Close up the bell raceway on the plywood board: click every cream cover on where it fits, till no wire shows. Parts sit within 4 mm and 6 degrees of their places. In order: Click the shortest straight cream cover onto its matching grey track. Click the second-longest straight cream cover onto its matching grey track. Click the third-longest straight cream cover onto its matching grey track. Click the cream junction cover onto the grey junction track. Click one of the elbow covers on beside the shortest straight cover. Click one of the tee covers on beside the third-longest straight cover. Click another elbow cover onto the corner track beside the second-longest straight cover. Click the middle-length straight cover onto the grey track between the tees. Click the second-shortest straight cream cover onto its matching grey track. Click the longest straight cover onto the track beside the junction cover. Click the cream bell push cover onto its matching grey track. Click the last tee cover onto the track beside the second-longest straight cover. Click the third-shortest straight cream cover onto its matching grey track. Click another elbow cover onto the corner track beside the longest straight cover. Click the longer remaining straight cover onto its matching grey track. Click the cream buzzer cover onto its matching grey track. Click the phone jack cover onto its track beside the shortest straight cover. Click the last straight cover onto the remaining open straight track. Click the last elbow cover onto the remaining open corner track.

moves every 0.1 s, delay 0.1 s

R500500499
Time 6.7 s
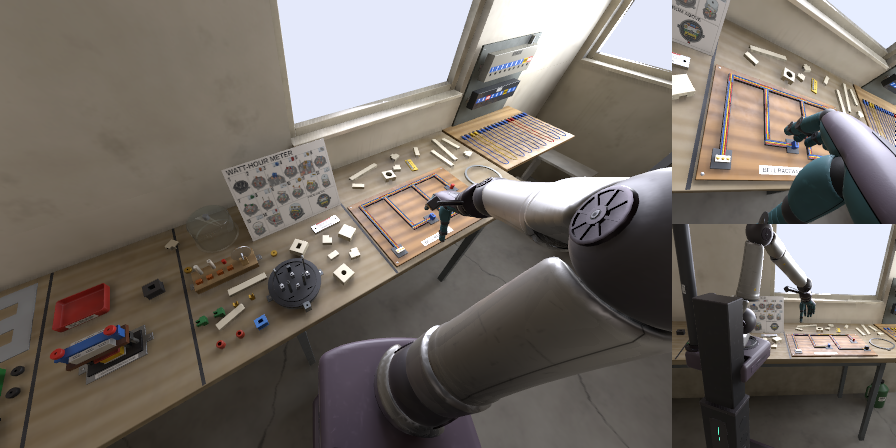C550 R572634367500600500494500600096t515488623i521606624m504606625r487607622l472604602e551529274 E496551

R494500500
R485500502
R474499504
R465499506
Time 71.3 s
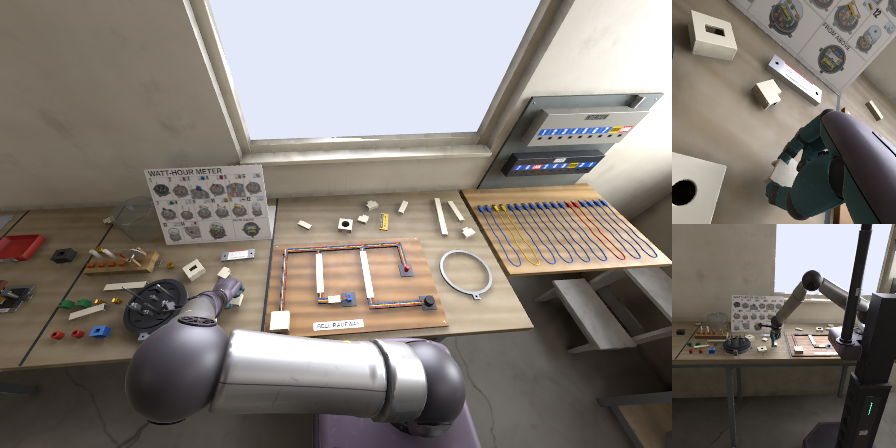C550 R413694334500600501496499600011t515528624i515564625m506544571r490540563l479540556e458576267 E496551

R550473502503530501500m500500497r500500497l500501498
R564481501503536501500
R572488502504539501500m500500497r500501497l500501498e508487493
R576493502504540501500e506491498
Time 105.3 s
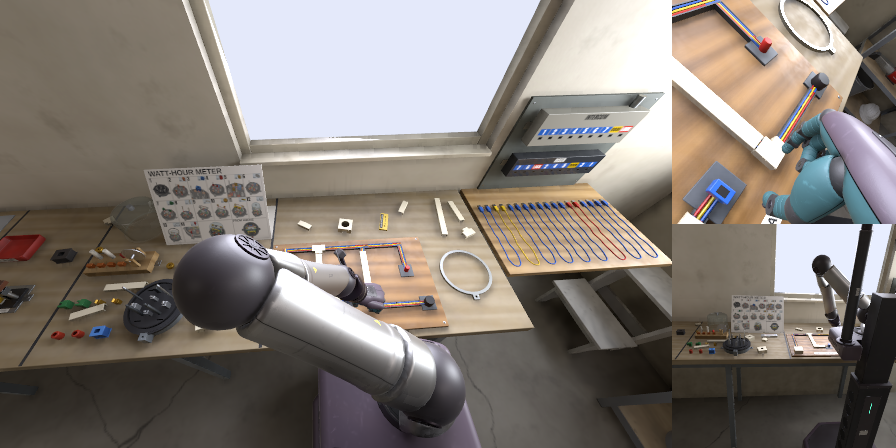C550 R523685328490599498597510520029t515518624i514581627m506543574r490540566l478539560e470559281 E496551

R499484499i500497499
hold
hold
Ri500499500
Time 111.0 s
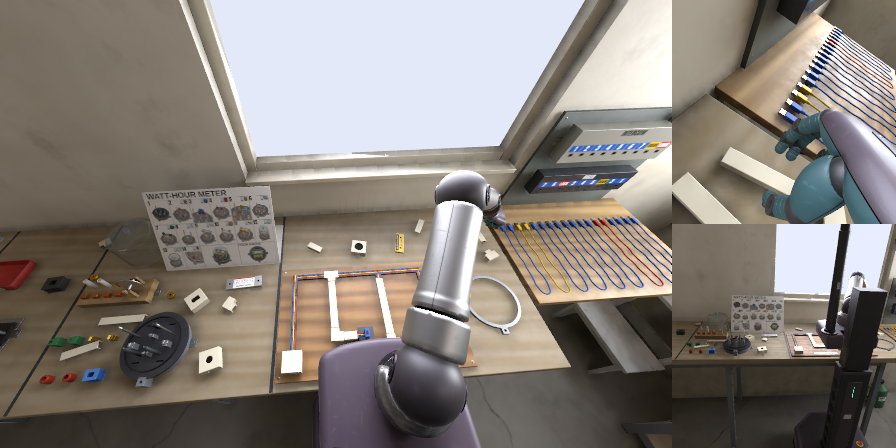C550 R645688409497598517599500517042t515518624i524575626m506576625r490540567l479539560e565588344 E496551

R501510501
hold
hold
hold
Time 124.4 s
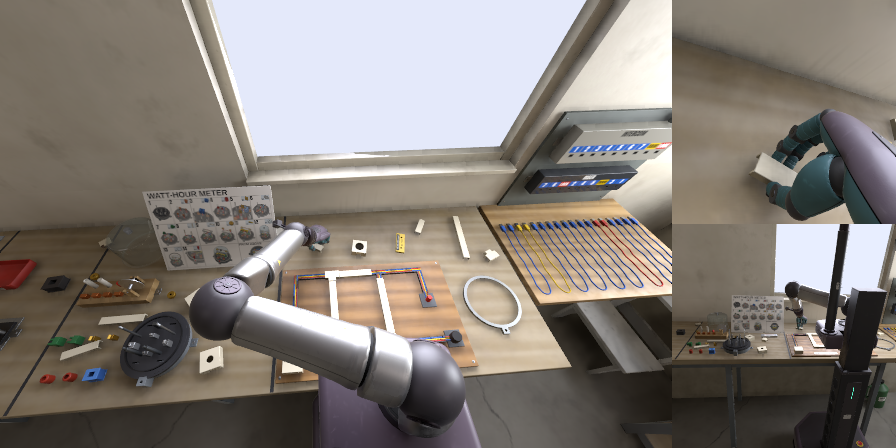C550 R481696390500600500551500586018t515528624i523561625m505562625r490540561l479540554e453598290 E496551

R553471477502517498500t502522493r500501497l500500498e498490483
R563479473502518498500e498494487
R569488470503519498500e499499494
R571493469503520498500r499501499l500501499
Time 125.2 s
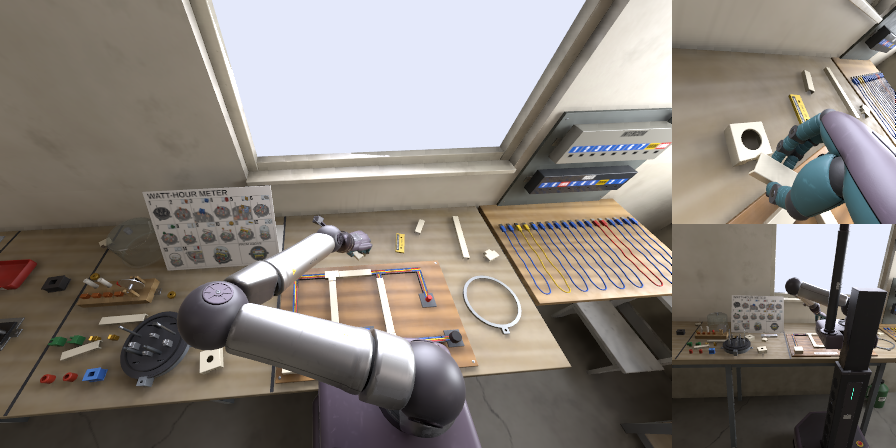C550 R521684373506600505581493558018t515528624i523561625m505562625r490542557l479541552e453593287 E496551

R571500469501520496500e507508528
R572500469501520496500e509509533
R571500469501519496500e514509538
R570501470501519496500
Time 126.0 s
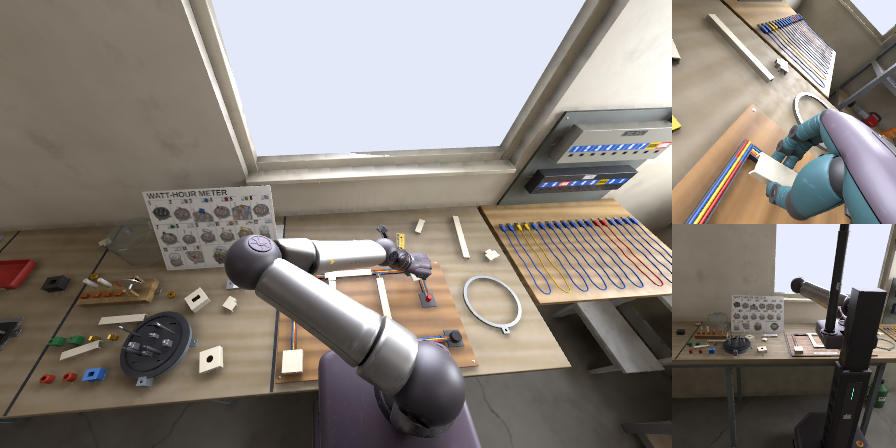C550 R568685352515599502598484515018t515528624i523561625m506562625r490542556l478542551e463596313 E496551

R512516494
hold
hold
hold
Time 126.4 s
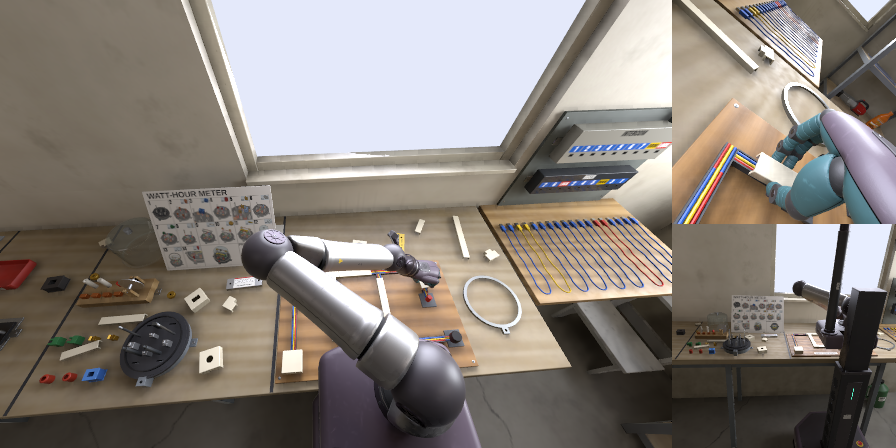C550 R575691349517598501598483507018t515528624i523561625m506562625r490542556l478542551e466601318 E496551

R502505499502502500500
R503510499503503500500
R503511499
R503508499
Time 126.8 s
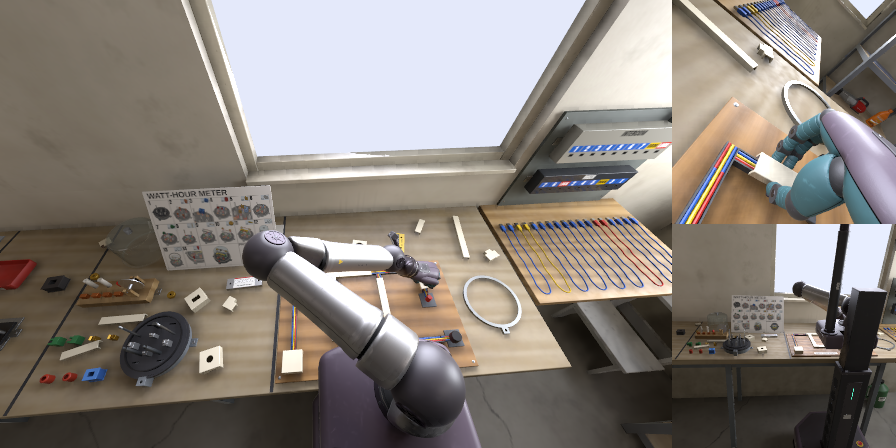C550 R575692349517598502598482505018t515528624i523561625m506562625r490542556l478542551e466603319 E496551

R503504500501501500500
R505502500
R505500500
R506500499
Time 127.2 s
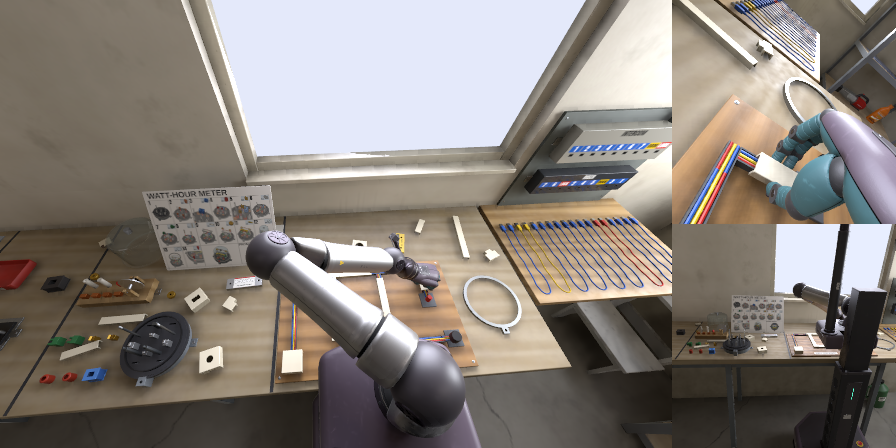C550 R576694350518598503598482504018t515528624i523561625m506562625r490542556l478542551e467605320 E496551

R505500499499500504500
R505501499499500508500
R505503499499500512500e541453529
R505505499500500512500t501522493i499488496r500501500e548451528
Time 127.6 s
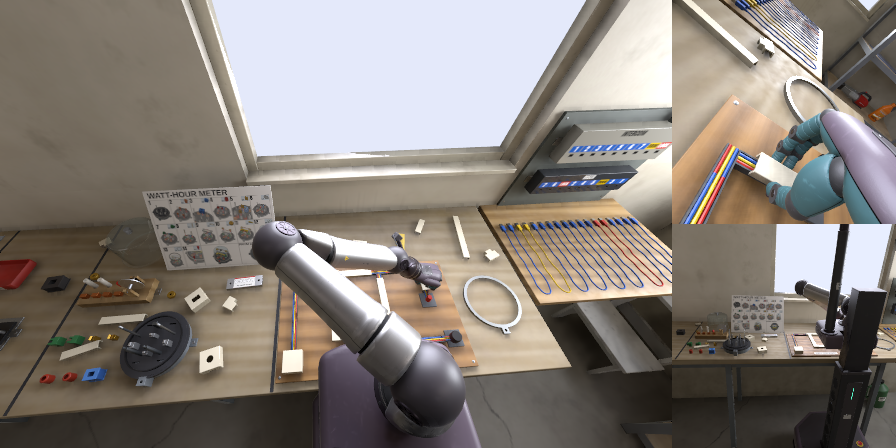C550 R577695350514599502599486504018t515528624i523561625m506562625r490542556l478542551e472599325 E496551

R503506499500500510500
R502507499500500506500
R501506499
hold
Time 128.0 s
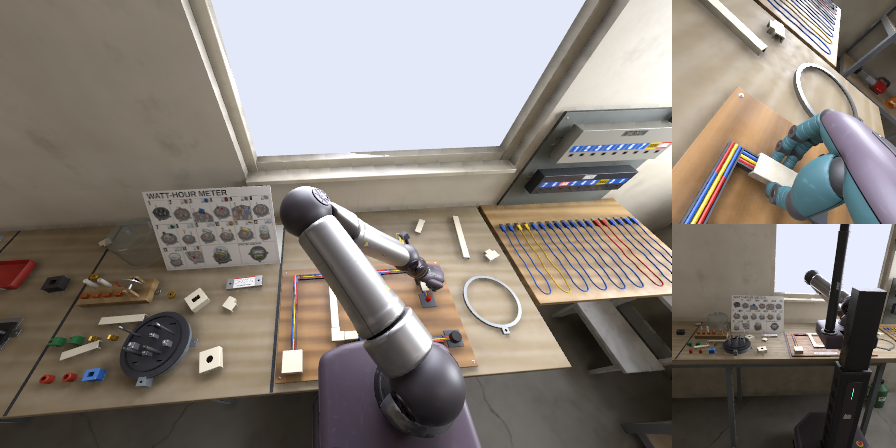C550 R577697350502600502600498504018t515528624i524560625m506561625r490543556l478542551e486585333 E496551

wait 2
R500504499t503534486i497483494m500485493l500500501
R500505499t506547475i495476489m499478488
R500508499t506548474i495475489
R500511499t506548473i494475488m498478488
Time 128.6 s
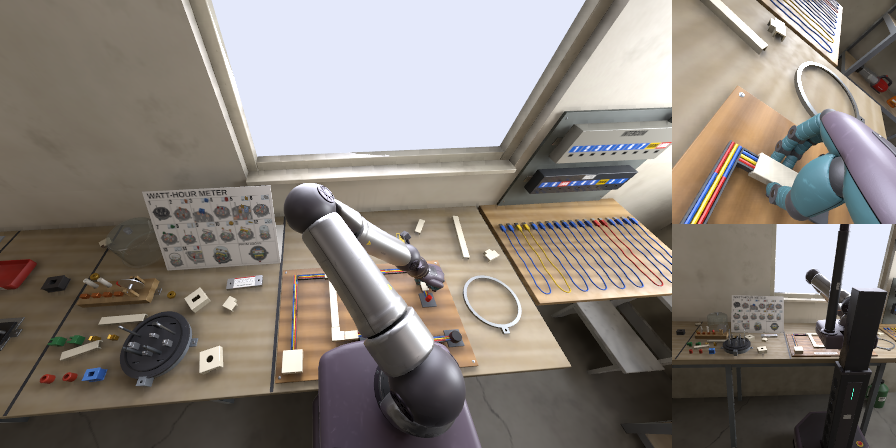C550 R578697350501600502600499503017t515528624i525560625m507561625r490543556l478542551e487584333 E496551

R500513500l500500499
R500514499499499501500t507549473m498477488
R500515498
hold
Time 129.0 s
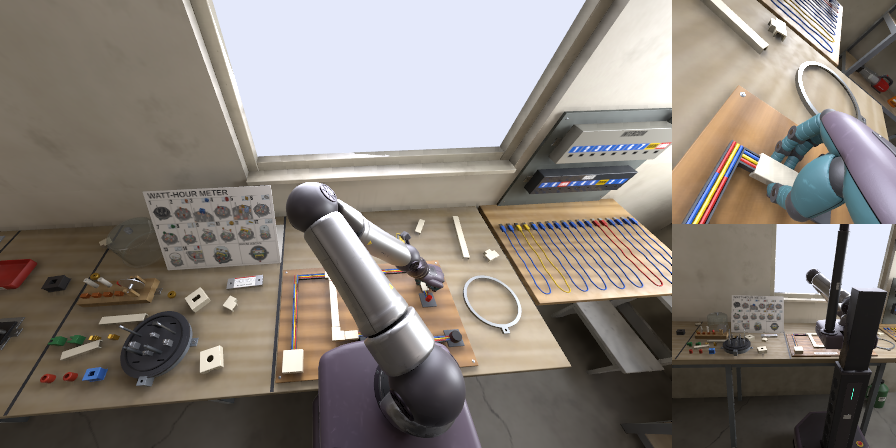C550 R578697350501600503600499503017t514528624i524559625m506560624r490543556l478542551e489584335 E496551

R500514499
hold
hold
R499507499t503528490i497487495m498489495
R499501499t500501500i500500501m500499500
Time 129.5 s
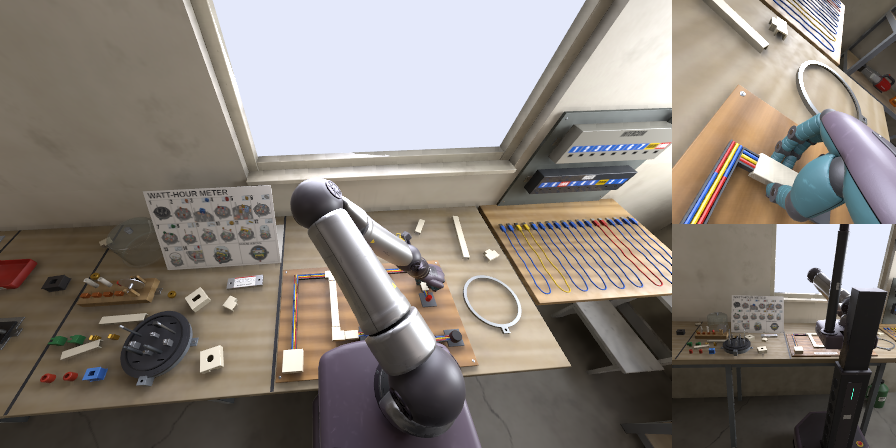C550 R578697350500600503600500504017t515528624i524559625m508560624r490543556l478542551e491582335 E496551

R500500499t500498500i500502500m500502500
R500499499t500496500i500504500m501504500
R500489499t500492499i500511499m500510500r500499502l500499501
R503478502501501499500t500489499i500517499m499515500r500500504l501498505
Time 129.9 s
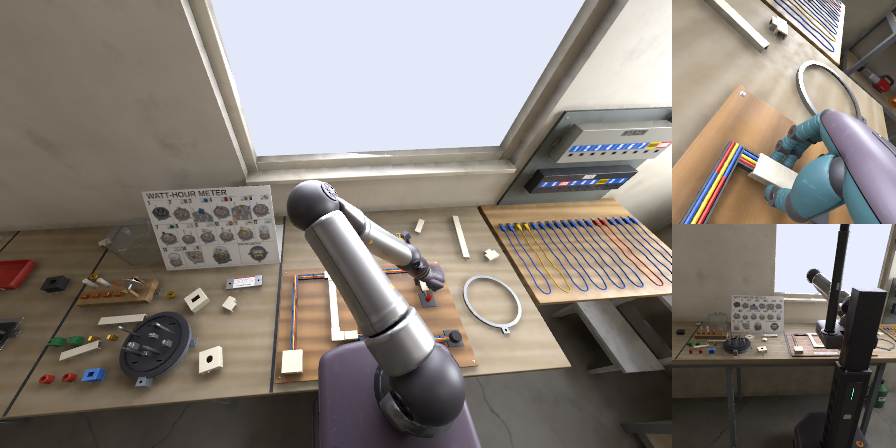C550 R577697350500600502600500504022t515525624i524561625m508562624r490543556l478542551e489583334 E496551

R514472513502502500500t500493500i500512500m499511501r500499505l501499504
R527473526503503500500t500498501r500499503l501498504
R540480540504503500500t500502501r500497504l501499504
R548487548504503500500l500499504e528518527
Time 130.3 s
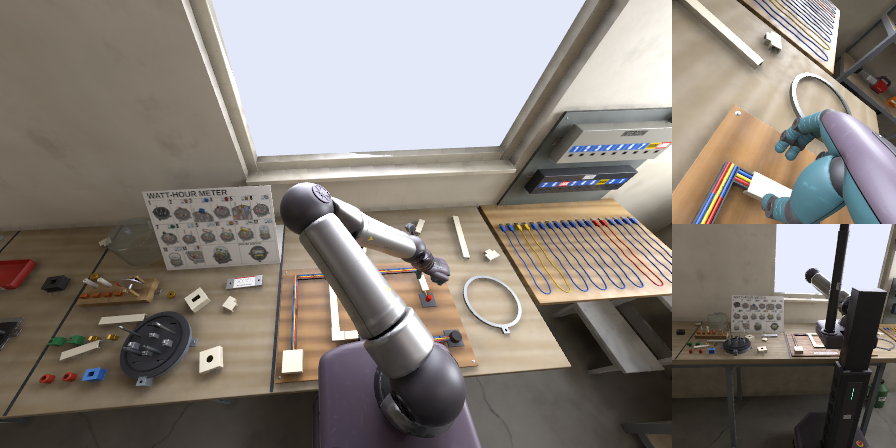C550 R581689354500600504600500502045t515516624i524576625m507576625r490542561l478540555e487583332 E496551

R552493552505503500500m499500500r500498503e535524531
R553497552505504500500r500500502l500500502
R552499552505504500500
R552500552505504500500r500501501
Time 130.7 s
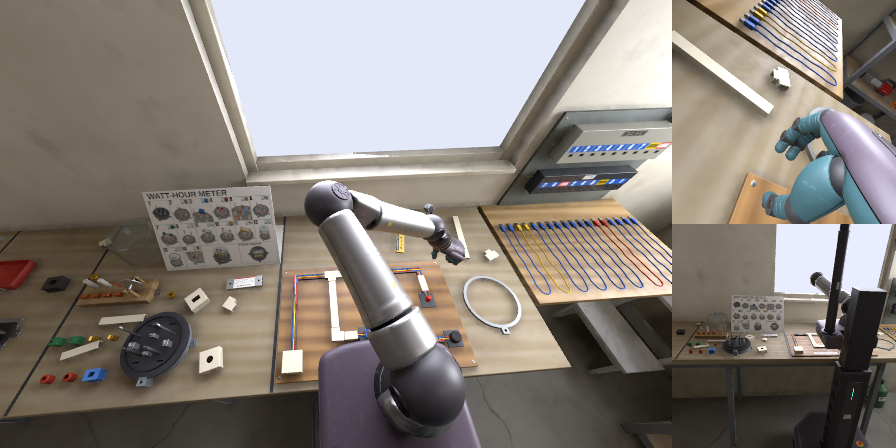C550 R598686372501600509600500498043t515518625i524576625m506576625r490539564l478539559e497590342 E496551

R552500552506503500500r500500501
R551502551506503500500r500500501
R546505546505503499500
R539509539504503499500e538536512
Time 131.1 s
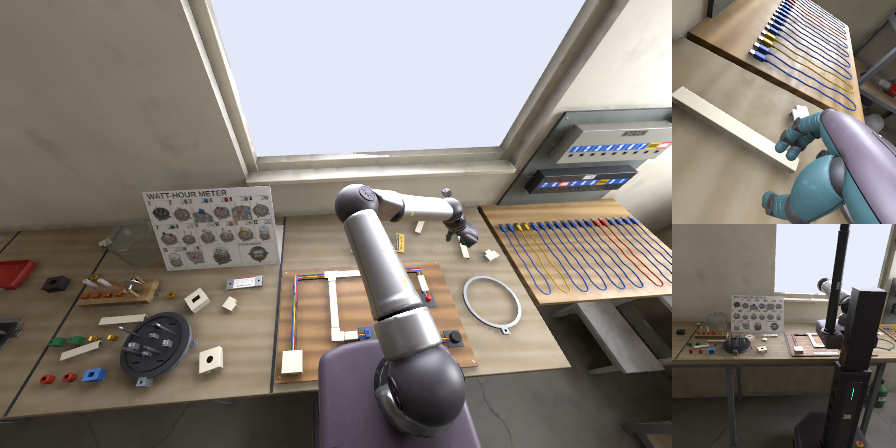C550 R616686390501599515600500493043t515518625i524576625m506576625r490540566l479539560e513600350 E496551

R528515528504503499500
R518519518
R508515508502501500500
R503507503
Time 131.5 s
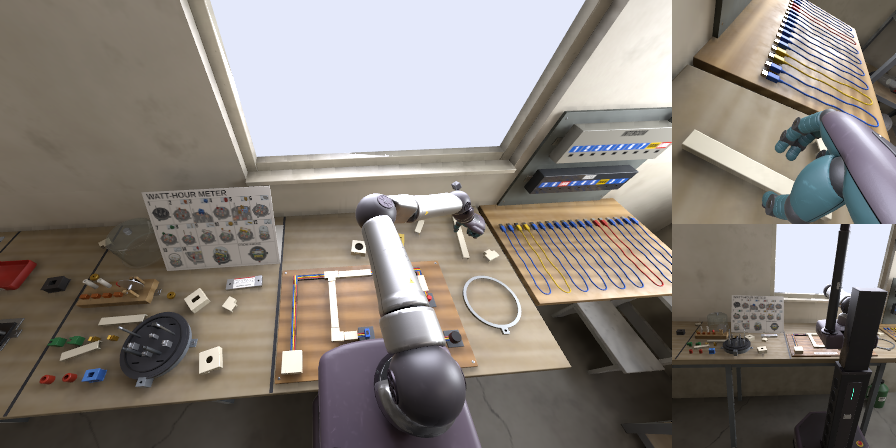C550 R628691402502598518599500490043t515518625i524576625m506576625r490540566l479539560e525612353 E496551

hold
R500500499
hold
hold
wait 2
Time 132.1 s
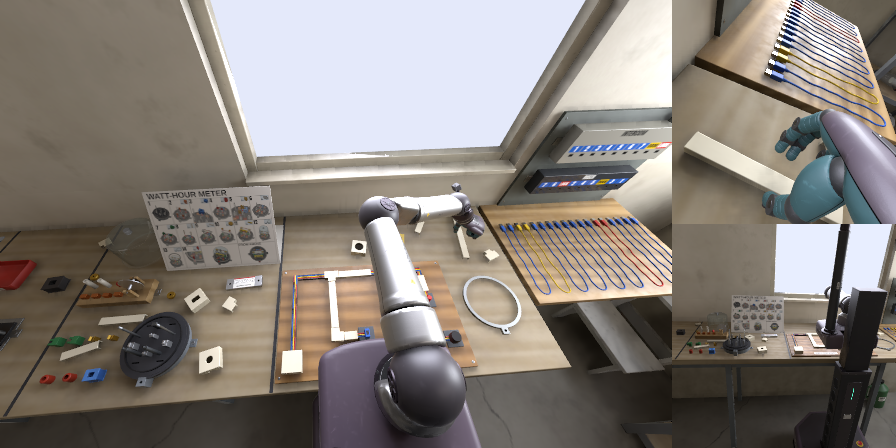C550 R629693403502598519599500490043t515518625i524576625m506576625r490540566l479539560e526613353 E496551

R499499498
hold
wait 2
R500509499t500506500i500495500m500495500
R500518500
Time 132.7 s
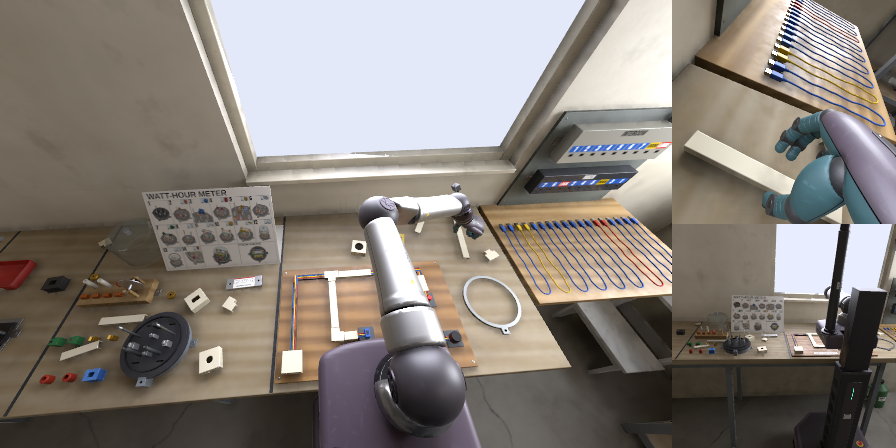C550 R628693403502598519599500490043t515518625i524576625m506576625r490540566l479539560e526613353 E496551

R500521499m500495500
R500517500t500505500i500496500m500495500
R500510499t500505500i500496500m500495500
Rt500505500i500496500m500495500
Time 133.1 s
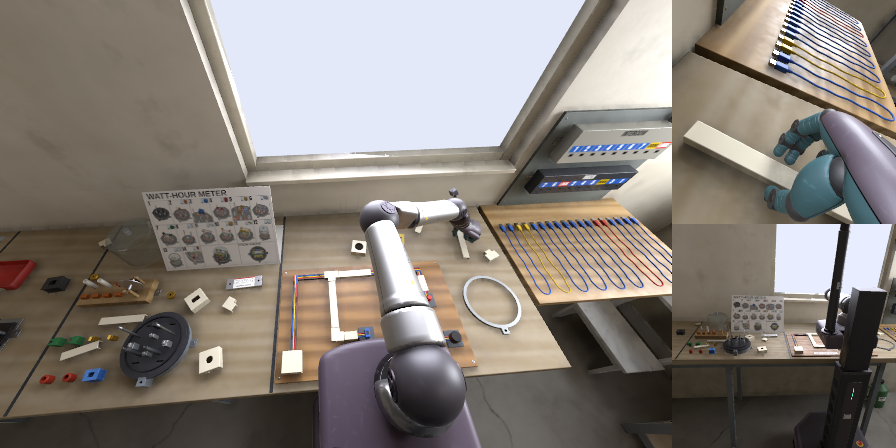C550 R628700403502598519599500490030t515525625i524570625m506569625r490540566l479539560e527617353 E496551

Rt500505500i500496500m500495500
Rt500505500i500496500m500495500
Rt500502500i500496500m500495500
Rt500500499i500495500m500501500
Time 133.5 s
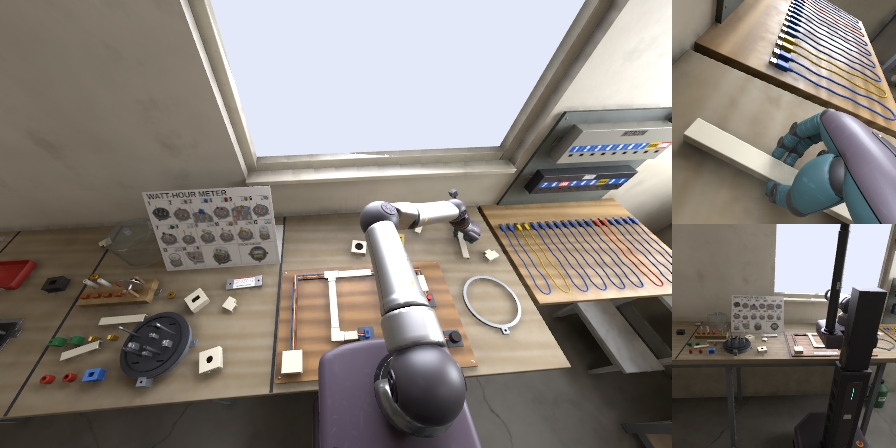C550 R628700403502598519599500490021t515529625i524565625m506565626r490540566l479539560e527617354 E496551

R499499499t501507498i499498500m500498499
R499497499t501517495i499496498m500494497r500501498l500501498
R499485499500497500500t502524492i498493497m500490496r500500497l501500497
R498471498500492500500i498490497m500489496l501501497
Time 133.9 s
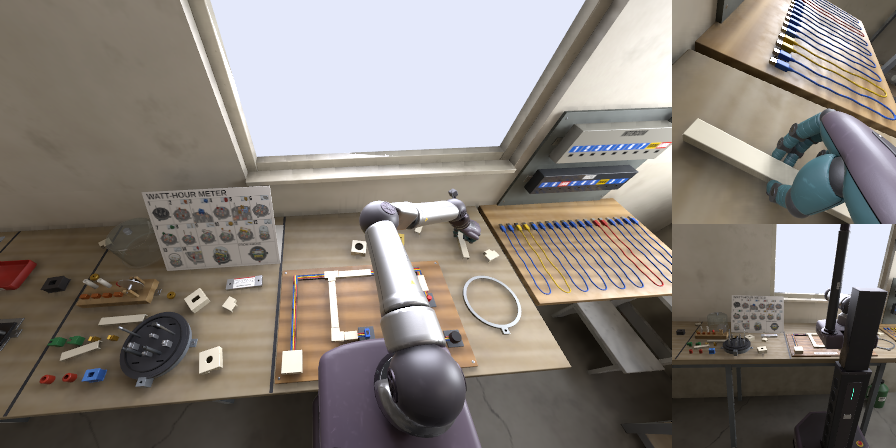C550 R628700403502598519599500490019t515531624i524565625m506565625r490540565l478539559e527617353 E496551

R490458493501484499500t502521493r500500497l501501497e495444496
R480453488501476499500i499489497r500500497e497421489
R471460484501474499500l500500498e504411481
R467470481500475499500r500500497l500500498e518410473
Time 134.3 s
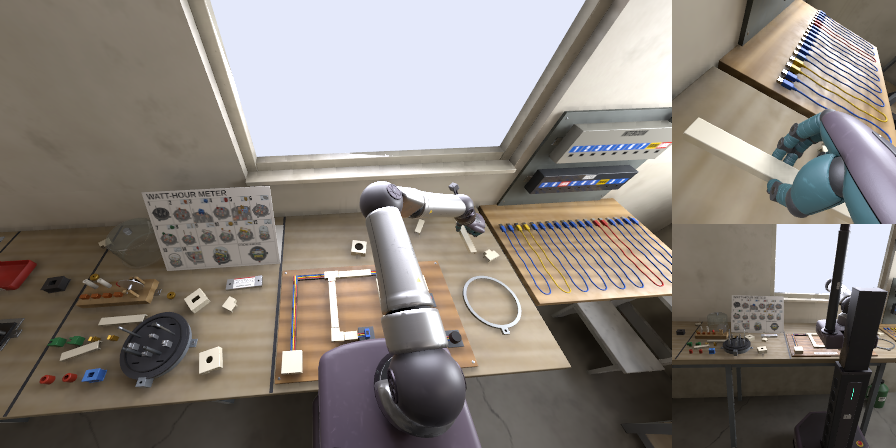C550 R624686401499598520599499511018t515531624i524565625m507564625r491540561l479540555e526600352 E496551

R465480480500477499500e537411464
R467486481499480499500i498490497r500501497l500501498e559418455
R472490483499483499500e572433451
R475491489500485499500e569453453
